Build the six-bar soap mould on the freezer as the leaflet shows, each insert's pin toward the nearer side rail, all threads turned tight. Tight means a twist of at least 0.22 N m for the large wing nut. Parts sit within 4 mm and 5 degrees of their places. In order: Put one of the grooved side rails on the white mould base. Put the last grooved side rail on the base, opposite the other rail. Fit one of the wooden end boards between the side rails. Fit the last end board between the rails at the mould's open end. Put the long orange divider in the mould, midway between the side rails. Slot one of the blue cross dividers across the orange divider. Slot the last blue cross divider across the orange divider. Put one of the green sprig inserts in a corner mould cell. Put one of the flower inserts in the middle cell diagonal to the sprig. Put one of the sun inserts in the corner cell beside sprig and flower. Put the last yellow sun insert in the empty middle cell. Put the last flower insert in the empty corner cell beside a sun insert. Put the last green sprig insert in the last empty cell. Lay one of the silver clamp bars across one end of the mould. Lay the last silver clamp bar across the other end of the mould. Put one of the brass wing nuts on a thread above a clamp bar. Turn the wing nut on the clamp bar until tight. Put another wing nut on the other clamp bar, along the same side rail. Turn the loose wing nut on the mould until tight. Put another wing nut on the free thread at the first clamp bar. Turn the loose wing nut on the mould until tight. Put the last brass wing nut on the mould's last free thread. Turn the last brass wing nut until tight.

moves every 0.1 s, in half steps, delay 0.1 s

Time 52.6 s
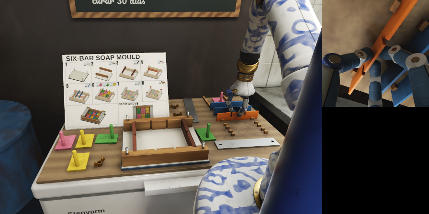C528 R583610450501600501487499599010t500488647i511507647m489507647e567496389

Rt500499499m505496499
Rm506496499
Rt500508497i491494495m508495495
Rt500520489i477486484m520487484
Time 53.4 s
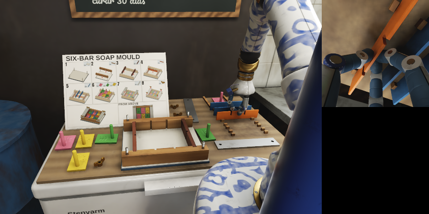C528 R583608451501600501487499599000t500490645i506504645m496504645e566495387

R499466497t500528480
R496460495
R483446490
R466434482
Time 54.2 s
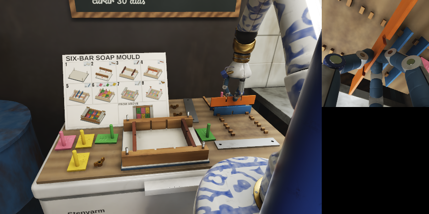C528 R572589444501600501487499599000t500490645i506505645m496505645e561482375

R392490439e455474452
R390492438497498501500
R390492438
R392490439497500501500
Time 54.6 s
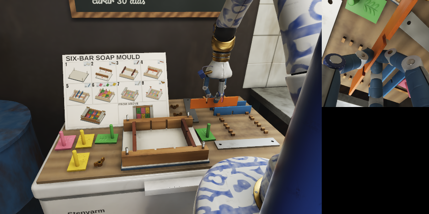C528 R546585430501600501486499599000t500490645i506505645m496505645e550475361

R392490439
R392492439
R393494440
R397498442
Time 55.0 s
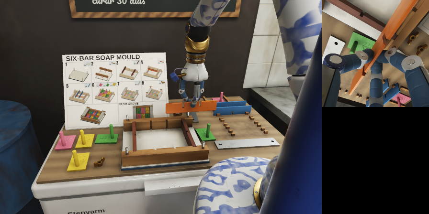C528 R522584417500600501487499599000t500490645i506505645m496505645e544473354

R409512450
R427528458
R449540472
R470544484
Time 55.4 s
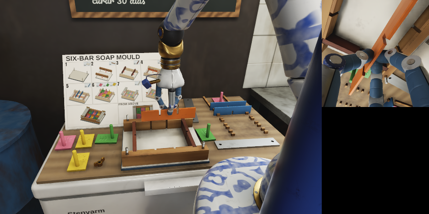C528 R504588407500600500487500599000t500490645i506505645m496505645e537475353

R488534493
R497520498
R500512500
R500510500
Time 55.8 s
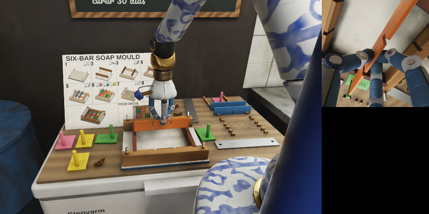C528 R502594406500600500487500599000t500490645i506505645m496505645e535477355

R500506500
hold
hold
R502506501
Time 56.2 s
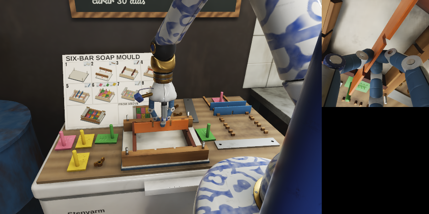C528 R502595406500600500487500599000t500490645i506505645m496505645e534477355

R501512503499502502500
R501514503
R502514501
R501516498502500501500
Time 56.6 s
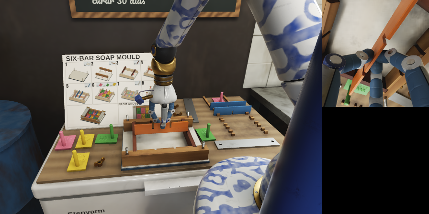C528 R502598406499600500487500599000t500490645i506505645m496505645e533478357

R500520500
R500524500
R500528500
R500528500
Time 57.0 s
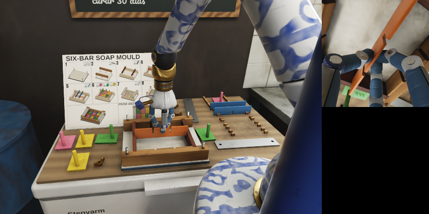C528 R502603406499600500487500599000t500490645i506505645m496505645e532480359

R500524500
R500518500
R500512500
hold
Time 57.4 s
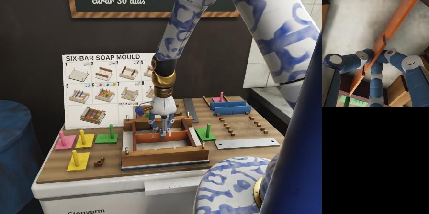C528 R502608406499600500488499599000t500490645i506505645m496505645e530482361

hold
Rt500522486i475484478m525484477
Rt500508496i491494494m510494494
Rt500499500i501500500m499500500
R500498500t500499500i501500500m499500500
R500490500t500499500i501500500m499500500
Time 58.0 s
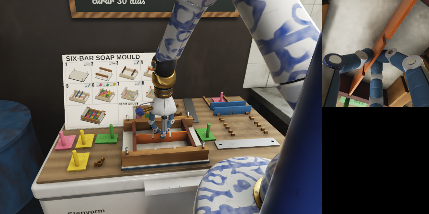C528 R502607406499600500487499599004t500488646i507506645m494506646e530482361

R500480500t500499499i501501499m499501499
R500468500t500496499i504502499m495502499
R503460499t500498500i503501500m495502500
R513456506t500493501i508503502m491504501
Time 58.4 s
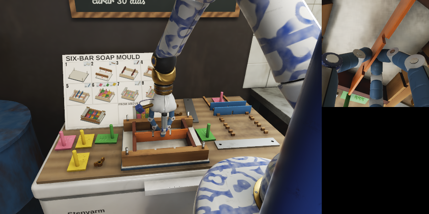C528 R502602406499600501487499599010t500485645i510507645m491507645e533479358

R528460512t500495501i507503502m492503501
R554474526i506503501
R581492537
R598500550
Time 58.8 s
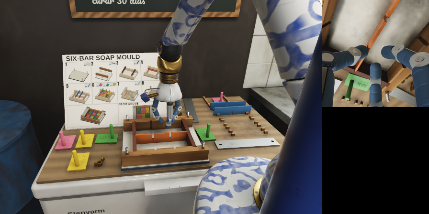C528 R510596410499600501487499599024t500479646i517510646m483510646e539476358

R606502557499500497500m499500500
R606504564
R603504569
R600502574
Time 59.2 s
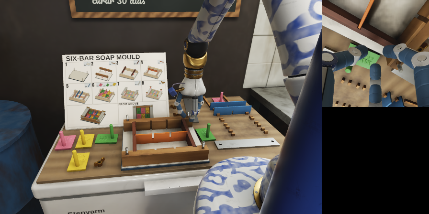C528 R532596422500600500487500599025t500479646i518511646m482510646e547478365

R597502580
R591502585
R586502589503498499500e525538555
R582502592
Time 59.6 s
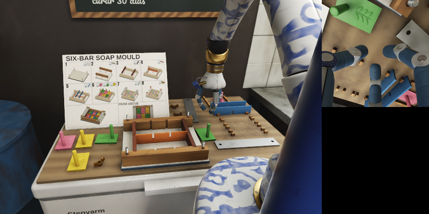C528 R550597437500600499487501599025t500479646i518511646m482510646e553483374

R578502591
R567506583
R553510567
R531516542
